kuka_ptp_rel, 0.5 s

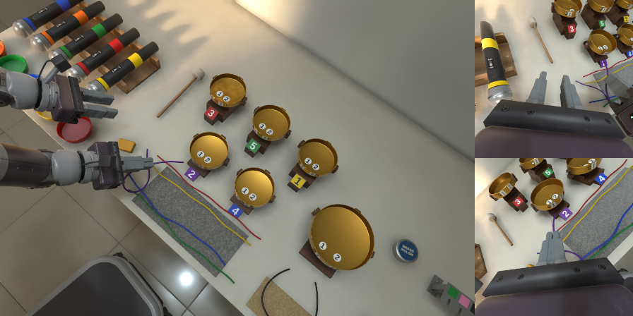R joints -55 77 -1 86 -91 51 -10, 480 103 72, 75 -28 -59, -47 -87 -18, 1. L joints 26 31 56 84 124 44 10, 501 265 109, 70 -30 -65, -39 -92 1, 30. Torso joints 786. Camera 401 -199 749, 34 22 -91, 71 -69 10

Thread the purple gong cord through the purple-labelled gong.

R: PTP_REL {A1 0.38, A2 0.25, A3 0.10, A4 -0.31, A5 -1.03, A6 0.08, A7 0.12}
R: GRIP(0.0)
L: PTP_REL {A1 0.04, A2 0.00, A3 -0.01, A4 0.01, A5 -0.05, A6 0.03, A7 0.01}
